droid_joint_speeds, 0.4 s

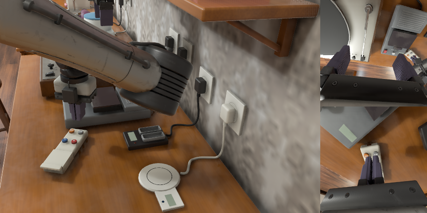R joints 59 -5 -108 103 57 -85 54, 241 133 80, 0 0 -100, 88 -48 0, 2. L joints 17 74 -18 126 77 -98 40, 367 406 266, 0 0 -100, 0 -100 0, 94. Torso joints 381. Camera 194 -619 519, 31 82 -49, 94 -33 4

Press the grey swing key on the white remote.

[0.08, -0.22, 0.18, -0.09, 0.16, -0.16, 0.01, 0.41, 0.01, -0.01, 0.00, 0.00, 0.00, -0.01, 0.00, 0.00, 0.000]
